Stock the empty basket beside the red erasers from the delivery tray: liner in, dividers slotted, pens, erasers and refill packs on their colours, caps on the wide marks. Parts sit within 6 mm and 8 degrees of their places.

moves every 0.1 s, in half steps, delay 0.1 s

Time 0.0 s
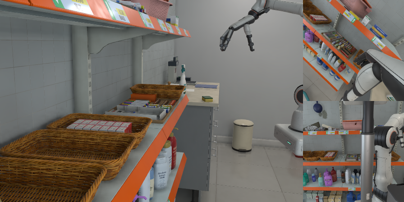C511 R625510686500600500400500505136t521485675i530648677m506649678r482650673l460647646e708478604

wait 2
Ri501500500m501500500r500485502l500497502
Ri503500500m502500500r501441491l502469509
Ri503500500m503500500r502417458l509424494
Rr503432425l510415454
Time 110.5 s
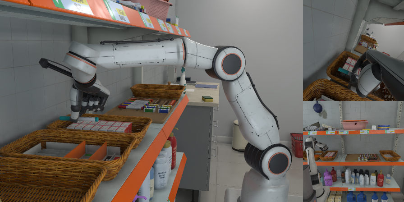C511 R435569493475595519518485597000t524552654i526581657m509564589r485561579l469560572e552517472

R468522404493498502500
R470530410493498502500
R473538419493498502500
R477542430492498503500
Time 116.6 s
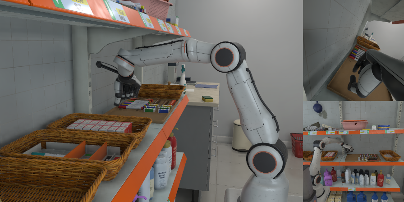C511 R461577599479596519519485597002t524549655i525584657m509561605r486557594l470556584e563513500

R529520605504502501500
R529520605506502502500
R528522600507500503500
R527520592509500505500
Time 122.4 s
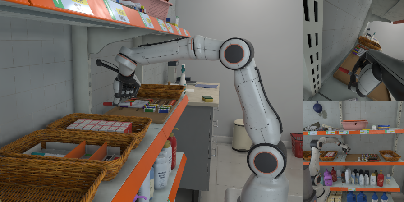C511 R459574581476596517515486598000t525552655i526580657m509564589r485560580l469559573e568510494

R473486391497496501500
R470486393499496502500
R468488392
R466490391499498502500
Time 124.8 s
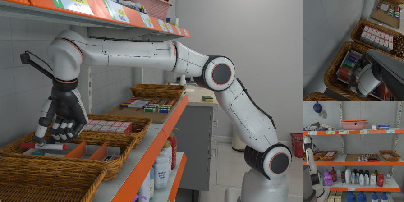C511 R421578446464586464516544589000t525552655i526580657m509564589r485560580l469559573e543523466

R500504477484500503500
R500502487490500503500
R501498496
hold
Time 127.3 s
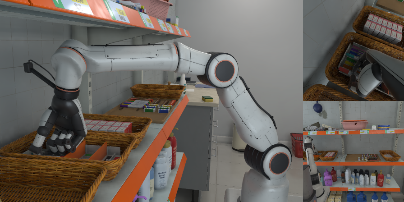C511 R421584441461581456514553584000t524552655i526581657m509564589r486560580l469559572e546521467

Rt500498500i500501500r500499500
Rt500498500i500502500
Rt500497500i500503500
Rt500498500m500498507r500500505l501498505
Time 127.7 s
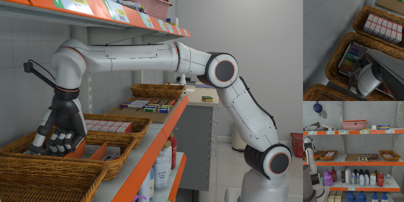C511 R421584441461581456514553584002t524550655i526582657m509564589r486559580l469559573e546521467

Rm500497510r500499505l500498504
Rm499499512r500498510l501497508
Rl501498507
Rm500500503l501499507
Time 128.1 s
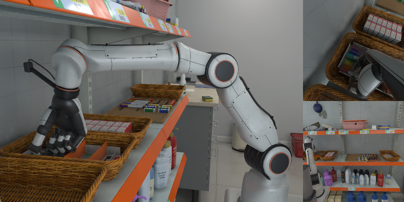C511 R421583441462581456514553584003t524548655i526584657m509562600r486557588l470556579e546521467

Rm500500501
Rl500501503
R501500503t500501500
R502484507501500503500
R504466518506500502500l501501500
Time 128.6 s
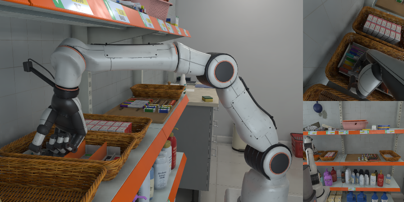C511 R421583441462581456515552584003t524548655i526585657m509562602r486557591l470555584e545522467

R508460541516504502500m500500501r500500501
R513470567528506500500m500500502r500500502l500500499
R515478580535508498500m500500503
R516478587537508497500l500499500
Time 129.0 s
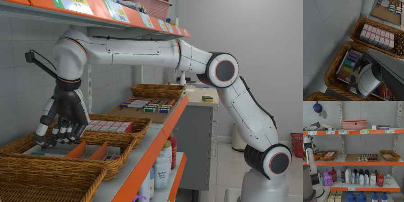C511 R422577450460586467516542589003t524549655i526585657m509562603r486557592l470556584e546521468

R519480592537508497500r500500501
R522480596535508498500
R523482598530508499500
R526486602527506497500
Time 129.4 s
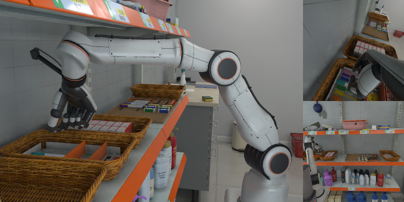C511 R425573471460591491521518596003t524549655i526585657m509561605r486557593l470555585e548519469

R525494604520504497500
R527494604518504498500
R529496605513504499500
R531496606511502498500
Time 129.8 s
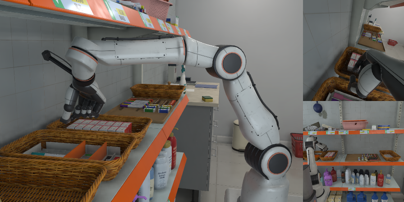C511 R430571494461592507524503597003t524549655i526585657m509562605r486557594l470555585e554516474

R530498607510500497500
R531498604508500497500
R531498604508500497500
R533498606
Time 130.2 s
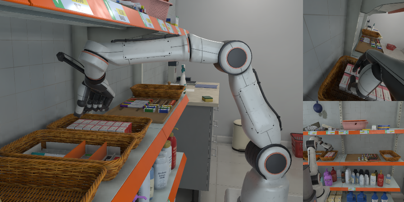C511 R436571516463592512523497597003t524549655i526585657m509562605r486557594l470555585e560512479

R533498604503500497500
R533498604503500497500
R533500604503500497500
R534502607
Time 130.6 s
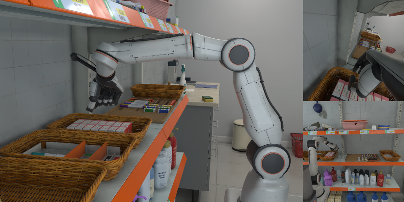C511 R442570539465593514522494597003t524549655i526585657m509562605r486557594l470555585e565511485

R533504604503500497500
R533506604503500497500
R532508602503500497500
R533510604501500496500
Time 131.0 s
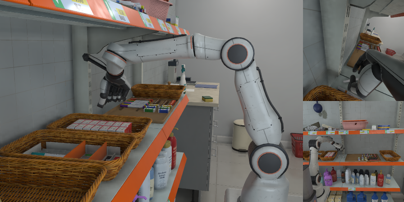C511 R448572562467593514521493597003t524549655i526585657m509562605r486557594l470555585e567510489

R533512604501500496500
R532514602503500497500
R532514602503500497500
R534514603503502497500
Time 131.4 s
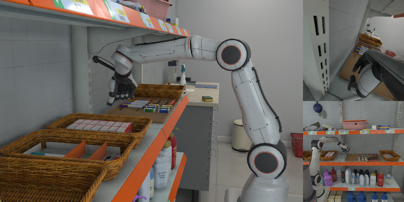C511 R455574584470594514520492598003t524549655i526585657m509562605r486557594l470555585e565512496

R534514603505502498500
R534516603505500498500
R531516599505500498500
R533516600507502498500
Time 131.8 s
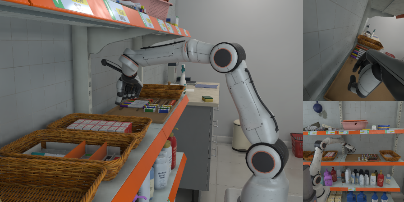C511 R462578606472595516520490597003t524549655i526585657m509562605r486557594l470555585e563515504

R533518600508502497500
R534518598510502497500
R532520596509502499500
R530518586509502499500
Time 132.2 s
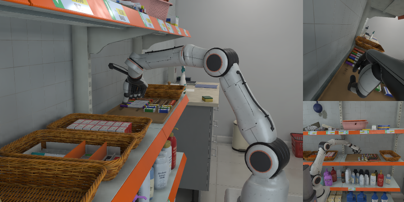C511 R468582628475595519520485597003t524549655i526585657m509562605r486557594l470555585e560519513

R522514566509500499500
R517510547508500501500
R510504530
R506502517504502501500
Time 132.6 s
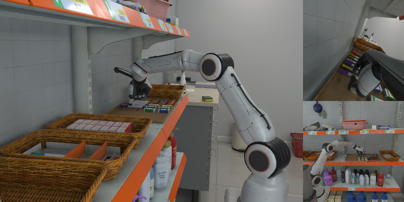C511 R473586644476594524520481596003t524549655i526585657m509562605r486557594l470555585e558524521

hold
hold
hold
hold
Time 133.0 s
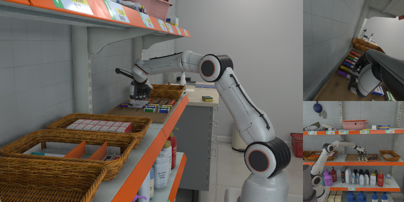C511 R474586646475594525521480596003t524549655i526585657m509562605r486557594l470555585e558524522

hold
hold
hold
R500498496
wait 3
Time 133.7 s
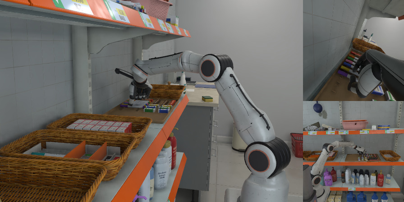C511 R474586646475594525521480596003t524549655i526585657m509562605r486557594l470555585e558524522

R503500497
R501504496
R501508498
R501510498
R501510496
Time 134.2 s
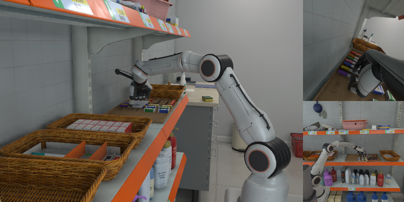C511 R474588646475594525521480596003t524549655i526585657m509562605r486557594l470555585e558524522

R501508496
R501508498
R501508498
R503508499
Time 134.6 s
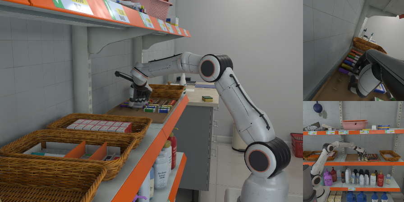C511 R473590646475594525521480596003t524549655i526585657m509562605r486557594l470555585e558525522

hold
hold
Rt500501500i500498500
Rt500505500i500495500
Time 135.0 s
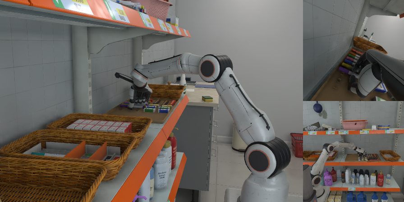C511 R474591646475594525521480596003t524549655i526585657m509562605r486557594l470555585e557525522

Ri500495500
Rt500504500i500494500
Rt500500499i500498499
Rt501502498i501497498m500500498r500500498l501500498
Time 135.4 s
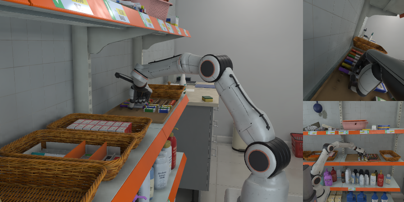C511 R474591646475594525521480596000t524553655i526581658m509561605r486557594l470555585e557525522

Rt501504497i501496497m500500495r500500496l501501496
Rr500500496
Rt500505498i500495498m500500495r500500496l501501496
Rt500504498i500496498m500500496r500500496l501501497
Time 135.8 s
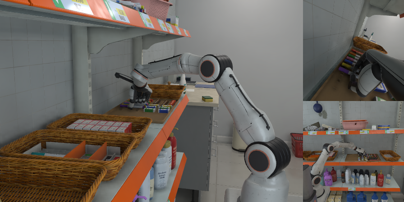C511 R474592646475594525521480596000t525552655i526580657m509562601r486557590l470556581e557525522

Rt500502499i500497499m500500496r500501496l500501497
Rm500501497l500501497
R500484496r499502498l500500499
R499468491r499501500
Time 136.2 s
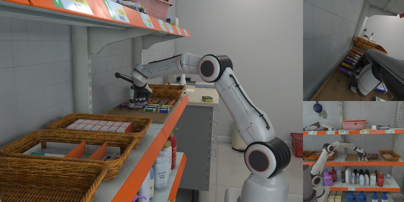C511 R474592646475594525521480596000t524552655i526580657m509562596r486558585l470557577e557525522

R495458468501500498500
R489462438499502497500m500500501
R480468411499502497500
R478474400499502497500t501503498i501497498
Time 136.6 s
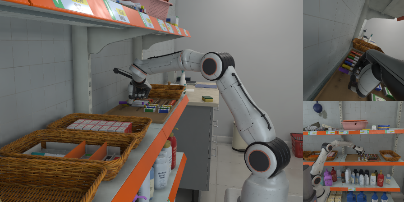C511 R472585639476594525521480596000t524552655i526580657m509563595r486558585l469557577e559522518

R477478395498502495500t501504498i501496498m500500499r500501499
R476480393498502495500m500500498r500501498l500501499
R476480395498502495500t500505498m500501497r500501497l500501498
R478482393m500501496r500501497l500501497
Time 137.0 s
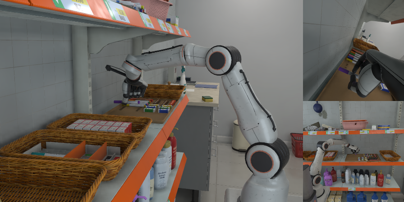C511 R467580618479594526522479595000t525552655i526580657m509563595r486559585l469558577e561516507

R479484396497502497500r500501497
R478484393i501495497m500500497r500501497l500501498
R477484395497500497500r500502498
R478484393
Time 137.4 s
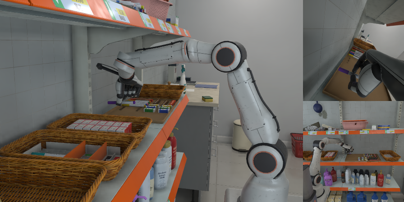C511 R462576595481595526523479595000t524552655i526580657m509564591r486560581l469559574e563513498

R476484393499498497500
R476484395
R474486394498498499500
R474486394500498500500
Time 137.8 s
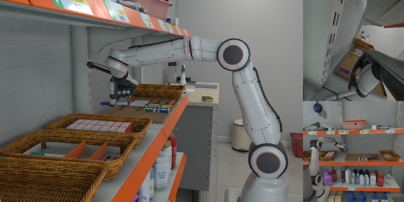C511 R457572573482595527522478595000t524552655i526580657m509563589r486561580l468559573e565511491

R473484396500498500500
R472486398500498500500
R470488397
R470488397499496502500
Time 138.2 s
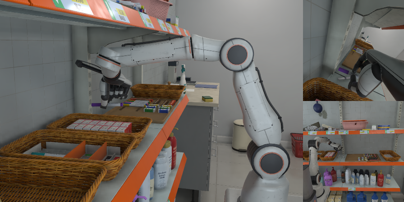C511 R451569550481594528521476595000t524552655i526580657m509563589r486561580l468559573e564511485

R469486396
R470488397
R470490397499498502500
R470492397499496502500
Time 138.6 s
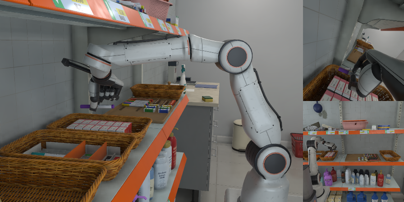C511 R445566528480594528520476595000t524552655i526580657m509563589r486561580l468559573e560513480

R470496397499496502500
R469500396499496502500
R468504398
R470510399497496501500
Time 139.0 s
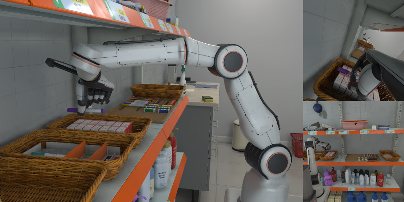C511 R438566506478593529518475595000t524552655i526580657m509563589r486561580l468559573e553516473

R471520401497496503500
R470530403
R472540417497498503500
R474550426495498502500
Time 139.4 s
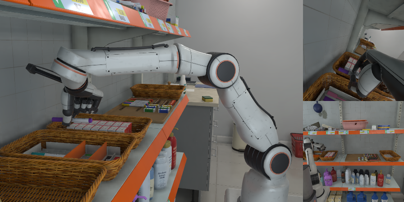C511 R431569484476593528517476595000t524552655i526580657m509563589r486561580l468559573e545523465

R483548444
R488538463497500503500
R493526478
R498514489
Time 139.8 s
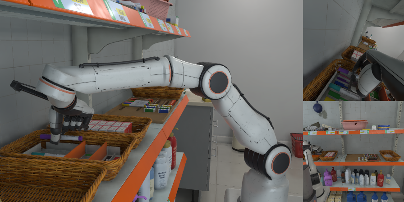C511 R427580471475593526518478596000t524552655i526580657m509563589r486561580l468559573e539529459

R500506496t501505498i500496498r499500499l501500499
Rt501503499i500497499m500500501r499499500l501500500
R502498501498498499500i500498499m500500503r500499503l501499502
Rm500499505r500498504l501498504
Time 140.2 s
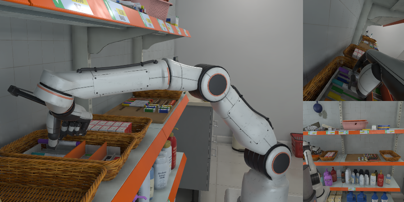C511 R426582469474593526518478596000t524552655i526580657m509563590r485561580l469559572e538530458

Rm500499505r500499504
Rr500499503l501499502
hold
hold
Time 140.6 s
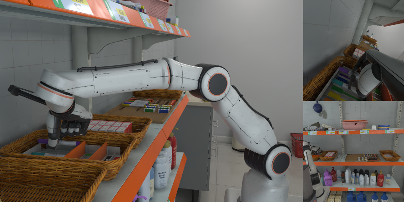C511 R426582469475593525517479596000t525552655i526580657m509562595r486559585l469557577e538530459

hold
hold
R502498505
R504498506
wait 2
R503506503499500502500
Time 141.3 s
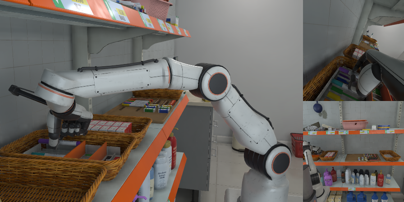C511 R426582470475593525517479596000t525552655i526580657m509562595r486559585l469557577e538529459

R502516505499498502500
R502518505501498503500
R504512501
hold
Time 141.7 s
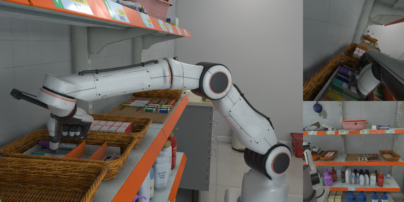C511 R426585470473593525516479596000t525552655i526580657m509562595r486559585l469557577e539528459

R502500501t500502499m500500501l501500501
R501498503t500501500i500499500l500500501
Rt500499500i500501500m500500499l500500499
Rt500498500i500502500m500500499l500500499
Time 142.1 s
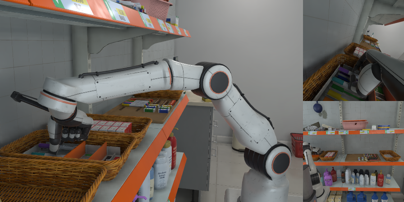C511 R426586470473593525516479596000t524552655i526580657m509562596r486559585l469557578e539528459

Rt500498500i500502500
Rt500497500i499504500m500500503r500499502l501500502
Rt500498500m500501505r500498504
Rt500499500m499501505r500499506l500500502
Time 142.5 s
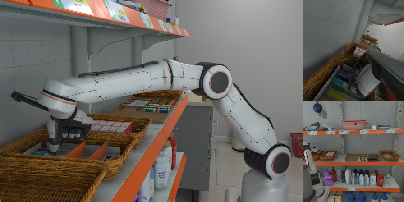C511 R426586470473593525516479596002t524550655i525583657m509562596r486558586l469557577e539528459

Rm499501504r500499504l500500502
Rm500500503r500500503l500500502
Ri500499499m500500503r500500503l500500502
Rm500500503l500500502
Rm500500503l500500502
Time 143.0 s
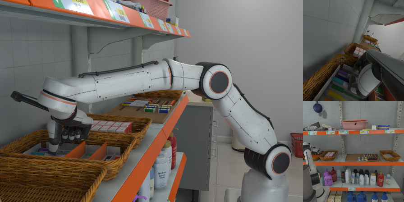C511 R426586470473593525516479596004t524549655i525586657m509562602r486557593l469557581e539528459

R504494501l501499503
R504476506t500503499i500497499m500500499r500500498l501499501
R508456514t500500499i500499500m500500501r499500500l501499502
R515442540r500500501
R522440566501498498500t500499500r500500501
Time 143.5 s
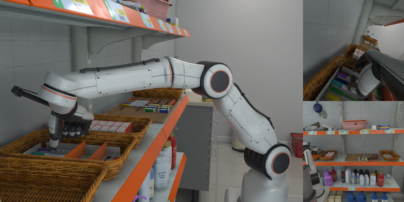C511 R426581471473593525516479596002t524550654i525584656m509562604r486557593l470556584e540527460

R527444587
R531454595501500498500
R531468599
R530478603501502498500
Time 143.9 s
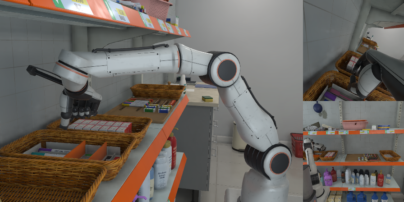C511 R431570488474593525515479597003t524549654i525585657m509562605r486557594l470555585e548520468

R531486604
R533492606501504498500
R533498606
R531502606501502498500
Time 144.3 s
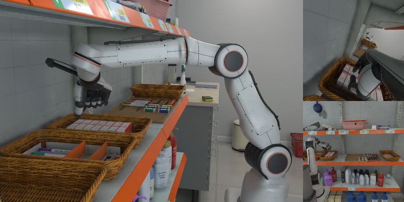C511 R437567510475594524516479597003t524549654i525585657m509562605r486557594l470555585e556515476

R531504606501502498500
R531506606
R529508605500504500500
R531508606
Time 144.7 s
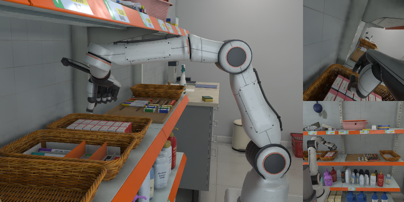C511 R443568533477594524516480597003t524549654i525585657m509562605r486557594l470555585e561512482

R531510606
R531508604502502501500
R531510604
R530510603500502500500
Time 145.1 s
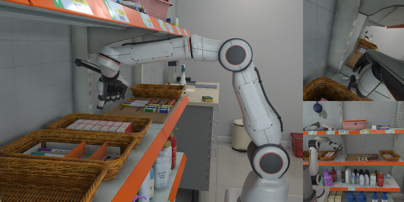C511 R449571556477595523518480596003t524549654i525585657m509562605r486557594l470555585e564511487

R530512603
R530512603502502501500
R530512603
R531512604502502501500
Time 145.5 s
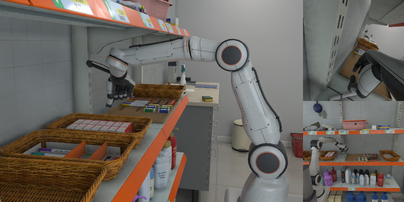C511 R455574579478595523518481597003t524549654i525585657m509562605r486557594l470555585e564512493

R531514604
R530514603
R530512603504502501500
R531514604
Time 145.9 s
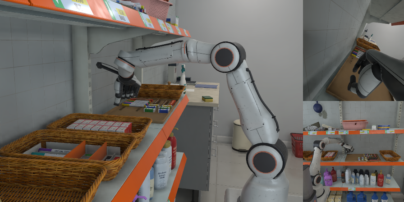C511 R461577601478595522519482596003t524549654i525585657m509562605r486557594l470555585e562514501

R531514604503502503500
R531516604
R532516602
R529518599
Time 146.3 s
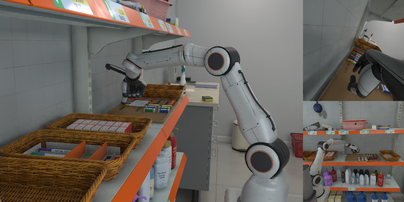C511 R467580624477595523520482596003t524549654i525585657m509562605r486557594l470555585e560518511

R528518596506502502500
R527518587
R521514568505500504500
R515510551
